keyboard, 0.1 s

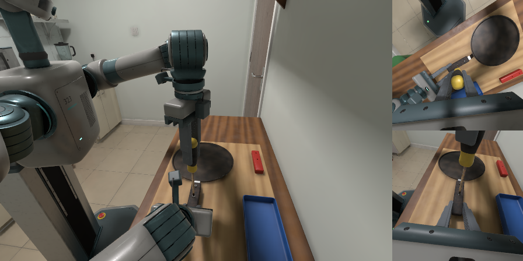R -24 456 347, 10 71 70, 99 0 -15, 29. L -19 296 390, 0 100 -1, 50 1 87, 29. Base. Camera 505, -1 49 87, 100 2 0

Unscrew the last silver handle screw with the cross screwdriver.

R> x29 L> s1 q12 x29
